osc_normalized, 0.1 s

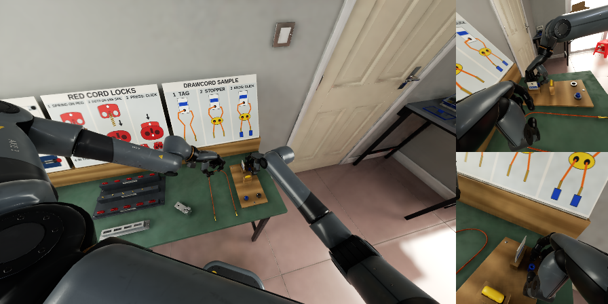R 585 27 812, -25 26 -93, 88 47 -10, 9, tips 17 28 108, 25 64 109, 6 43 74, -13 40 66. L 474 169 892, -17 -29 -94, -85 53 -1, 5, tips 18 -31 108, 25 -61 109, 6 -44 75, -13 -40 67. Base. Head 15 49. Camera 126 20 1455, 64 17 -75, 26 -97 0

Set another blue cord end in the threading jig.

[0.000, 0.000, 0.000, 0.000, 0.000, 0.000, 0.84, 0.000, 0.009, 0.000, -0.003, -0.015, 0.000, 0.000, 0.000, 0.000, 0.000, 0.000, 0.000, 0.000, 0.000, 0.000, 0.000, 0.000, 0.000, 0.90, 0.000, 0.000, 0.000, 0.000, 0.000, 0.000, 0.000, 0.000, 0.000, 0.000, 0.000, 0.000, 0.000, 0.000, 0.000, 0.000, 0.000]
